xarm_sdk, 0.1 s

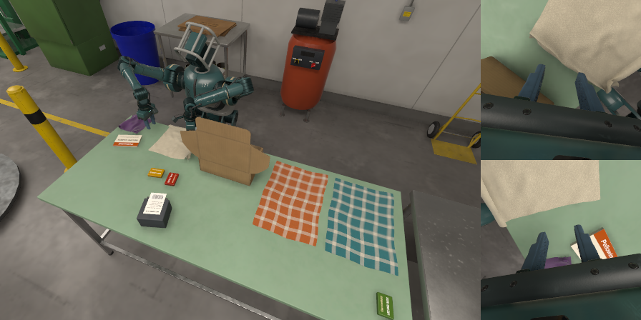R 461 -138 944, -1 0 -100, 100 0 -1, 41. L 457 125 940, 7 -9 -99, -85 -52 -2, 48. Base. Camera 1314 737 1857, -64 -23 -74, -36 93 2
right.set_servo_cartesian([461.1, -137.9, 944.2, -179.7, -0.2, 89.8])
right.set_gripper_position(318)
left.set_servo_cartesian([456.7, 124.6, 939.7, -179.1, -6.4, -58.8])
left.set_gripper_position(372)
base.move(0.0, 0.0, 0.0)

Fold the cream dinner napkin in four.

right.set_servo_cartesian([470.0, -133.6, 935.2, -179.8, -0.2, 89.8])
left.set_servo_cartesian([465.5, 122.1, 930.6, -179.8, -8.3, -50.3])
base.move(0.0, -0.2, 0.0)
